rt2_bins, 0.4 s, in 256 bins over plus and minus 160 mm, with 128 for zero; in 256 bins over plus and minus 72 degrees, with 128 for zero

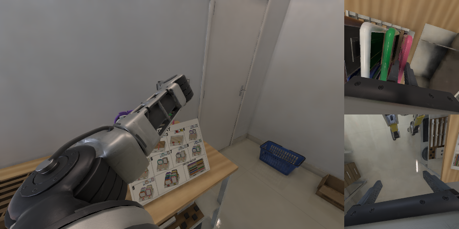R 323 -110 404, 0 0 -100, 0 100 0, 110. L 413 623 229, 0 1 -100, -9 -100 -1, 15. Base. Head 55 25. Camera 92 75 564, 52 74 -42, 82 -57 0

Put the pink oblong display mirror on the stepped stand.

0 128 128 128 128 128 128 0 128 128 128 127 128 128 195 128 128 128 128 128
